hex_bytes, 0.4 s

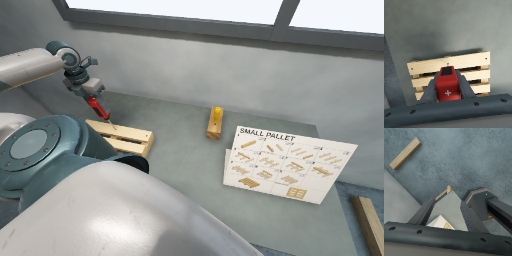R 652 386 -109, 0 100 0, -88 0 -48, 73. L -418 507 474, -1 100 1, 98 1 -22, 42. Base. Head 37 54. Camera 728, 0 81 59, 100 0 0

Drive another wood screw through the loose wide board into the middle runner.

8008008008008008006EB7FF800814800800800C04800800800800800
